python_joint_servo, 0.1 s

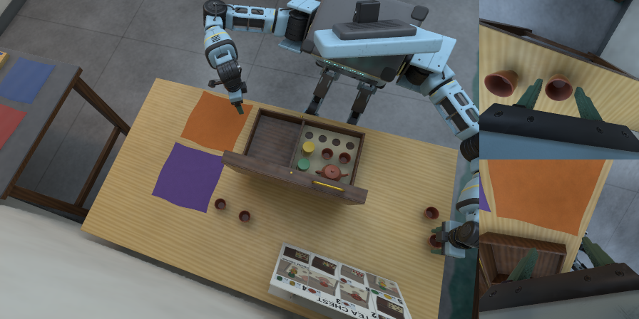R joints 149 68 -104 116 -72 94 102, 438 -331 136, -5 7 -100, -82 -58 0, 87. L joints 113 58 -72 55 86 -93 -78, 587 554 36, 3 -9 -100, 96 28 0, 63. Torso joints 316. Base. Camera 962 108 1222, -25 -27 -93, -49 86 -11
right.servo_j([2.608, 1.187, -1.821, 2.017, -1.255, 1.638, 1.783])
right.gripper.move(0.087)
left.servo_j([1.971, 1.015, -1.252, 0.960, 1.494, -1.631, -1.360])
left.gripper.move(0.063)
torso.move(0.316)
base.move(0.000, 0.000, 0.000)

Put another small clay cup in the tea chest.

left.gripper.move(0.060)
